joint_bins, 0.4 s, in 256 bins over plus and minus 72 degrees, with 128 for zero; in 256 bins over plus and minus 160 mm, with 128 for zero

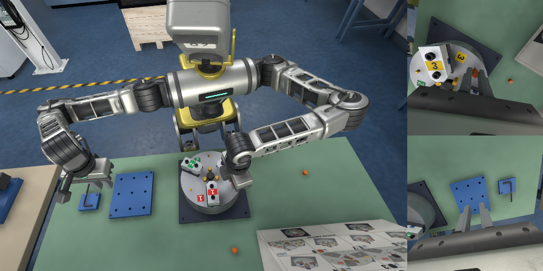R joints 113 94 -88 122 -78 112 41, 290 -401 182, 0 -1 -100, -17 -99 0, 20. L joints 104 15 -95 105 -77 85 4, 359 -11 123, 0 -1 -100, 100 10 0, 15. Torso joints 326. Base. Camera 603 -133 757, -58 9 -81, 23 97 -6

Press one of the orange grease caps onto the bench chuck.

128 128 128 128 128 128 128 47 126 128 127 128 126 126 128 0 128 128 128 128
